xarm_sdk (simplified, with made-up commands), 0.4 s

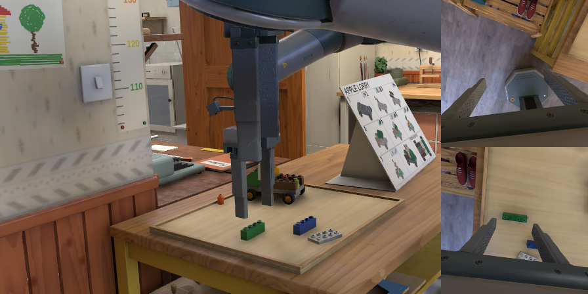R 602 -318 874, 0 0 -100, -42 -91 0, 80. L 515 88 1090, 0 0 -100, 0 -100 0, 128. Base. Camera 404 717 1212, 24 -95 -20, -97 -24 -5
right.set_servo_cartesian([601.8, -318.0, 873.9, 179.8, 0.0, -24.7])
right.set_gripper_position(528)
left.set_servo_cartesian([514.9, 87.6, 1090.0, -179.9, 0.1, 0.1])
left.set_gripper_position(850)
base.move(0.0, 0.0, 0.0)

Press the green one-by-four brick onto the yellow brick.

right.set_servo_cartesian([603.1, -318.4, 863.1, 180.0, -0.2, -24.6])
left.set_servo_cartesian([515.0, 87.9, 1089.8, -180.0, 0.0, 0.1])
base.move(-0.1, -0.1, 0.0)
